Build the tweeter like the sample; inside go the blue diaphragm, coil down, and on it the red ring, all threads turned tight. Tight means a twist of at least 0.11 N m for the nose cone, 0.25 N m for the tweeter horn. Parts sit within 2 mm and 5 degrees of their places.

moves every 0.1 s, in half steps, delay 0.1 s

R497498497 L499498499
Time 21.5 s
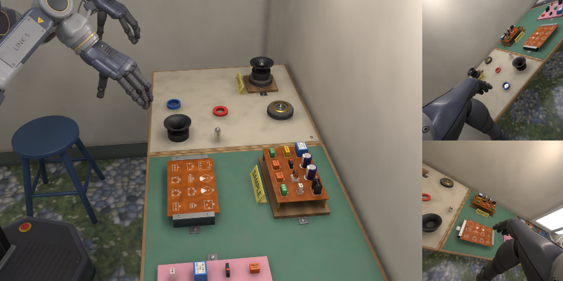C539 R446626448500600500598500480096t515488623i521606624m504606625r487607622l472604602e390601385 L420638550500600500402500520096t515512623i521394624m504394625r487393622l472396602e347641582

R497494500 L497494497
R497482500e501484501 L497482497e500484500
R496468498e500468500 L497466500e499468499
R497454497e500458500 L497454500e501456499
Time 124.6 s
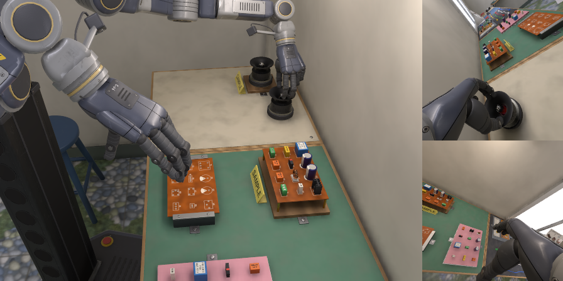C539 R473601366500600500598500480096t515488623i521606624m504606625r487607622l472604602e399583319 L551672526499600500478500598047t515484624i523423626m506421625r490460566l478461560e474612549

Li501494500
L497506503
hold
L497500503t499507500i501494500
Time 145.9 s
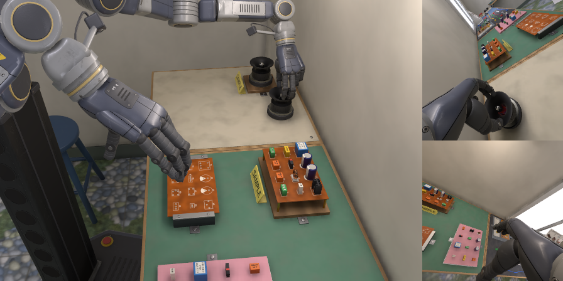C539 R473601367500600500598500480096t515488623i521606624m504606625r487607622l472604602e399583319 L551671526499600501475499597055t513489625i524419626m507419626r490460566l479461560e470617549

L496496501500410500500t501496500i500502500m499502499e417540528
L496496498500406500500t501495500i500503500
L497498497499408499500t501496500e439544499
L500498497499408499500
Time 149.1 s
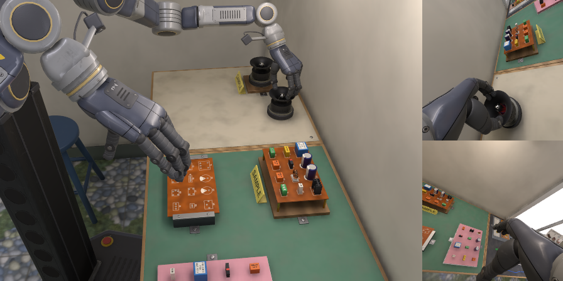C539 R472601367500600500598500480096t515488623i521606624m504606625r487607622l472604602e399583319 L551673527500600501452499588045t516482624i524422625m506422625r490460566l479461560e468619549

L497506500500544500500
Lt499507500i500497500
Lt498507500m500496500
Li500496500
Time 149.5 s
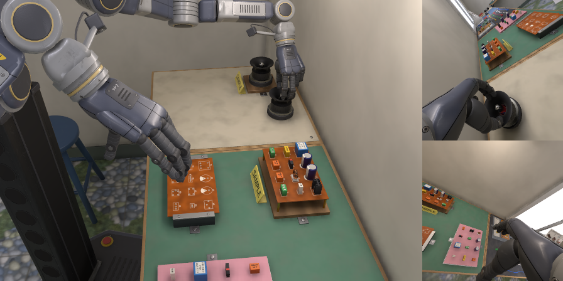C539 R472601367500600500598500480096t515488623i521606624m504606625r487607622l472604602e399583319 L551673526500600500478500598045t515483624i524422625m506423625r490460566l479461560e473615547

L499500501t499508500
L499490501
L499486501499482499500t499508500m500497501
L499490501500442500500i500501500m500501500
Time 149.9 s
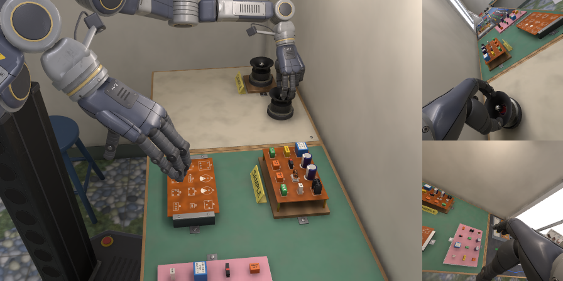C539 R473601367500600500598500480096t515488623i521606624m504606625r487607622l472604602e399583319 L551671526499600501477499597055t514489624i524419626m506419625r490460566l479461560e471616548

L496496501500414500500t501497500i500502500m500503500
L494496500499406499500t501494500i500502500e420538522
L497496497499406499500i500502500e435538506
L499498496500410500500e452546487
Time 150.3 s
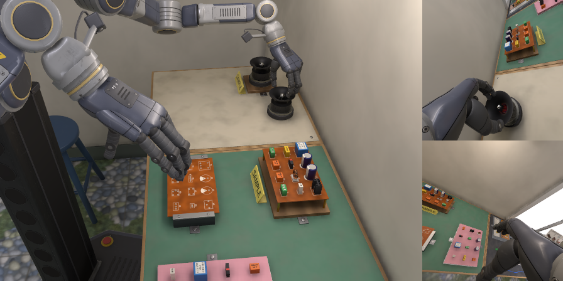C539 R472601367500600500598500480096t515488623i521606624m504606625r487607622l472604602e399583319 L550671527499600500429499571052t514488624i524421626m506421626r490460566l479461560e458623552

L500500497500410500500
L500500500500410500500
L497498500500410500500
L497498500500406500500
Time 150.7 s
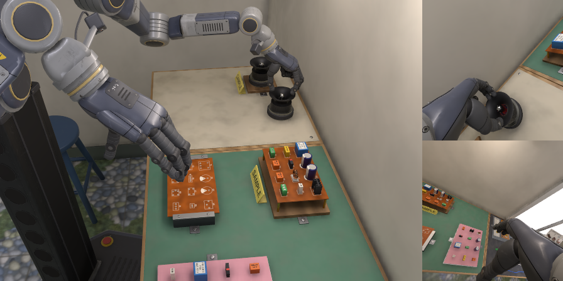C539 R472601367500600500598500480096t515488623i521606624m504606625r487607622l472604602e399583319 L551671526499600500400499501048t515485624i524422626m506422626r490460566l479461560e450634547

L499500501501402501500
L499500501501400501500e557508458
L499502501501400501500
L499500501501402501500
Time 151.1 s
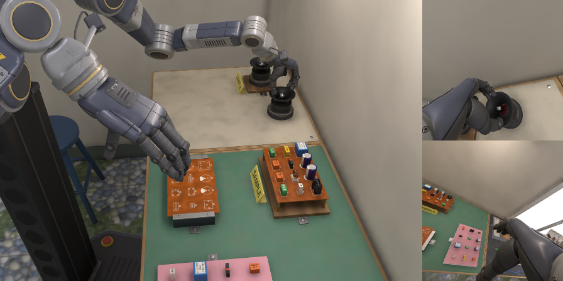C539 R472601367500600500598500480096t515488623i521606624m504606625r487607622l472604602e399583319 L551671526500600499420499440048t515485624i524422626m506422626r490460566l479461560e457637540

L497500500501404501500e578478452
L497504500501428501500
L497510500501458501500
L497514500501482501500
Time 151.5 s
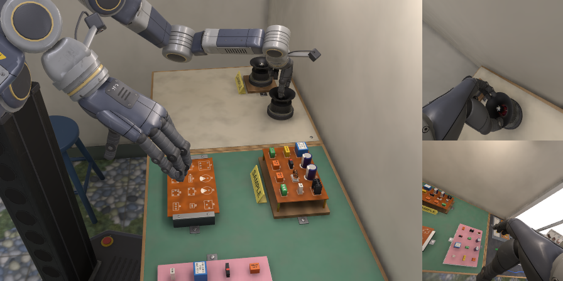C539 R473601367500600500598500480096t515488623i521606624m504606625r487607622l472604602e399583319 L551671526501600500474500403048t515485624i524422626m506422626r490460566l479461560e471634530

L497514500500500500500
L497512500499538501500
L499512501500580503500t501501500i500499500e438520541
L497512503500600503500e423520552
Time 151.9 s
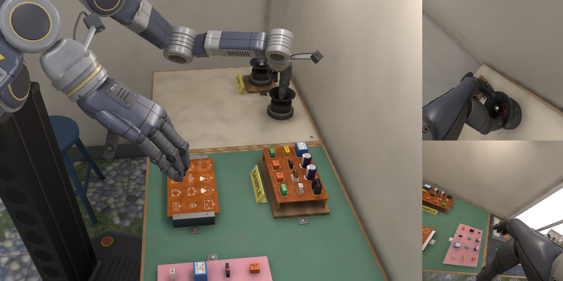C539 R472601366500600500598500480096t515488623i521606624m504606625r487607622l472604602e399583319 L551673526501600500471500404046t515484624i524423625m506422625r490460566l479461560e470635530

L496510501499604501500i500497500e422514548
L496510498499606501500m500498500e429502544
L497510497499606501500m500497500e446488545
L499510499499600501500t499503501e464478544
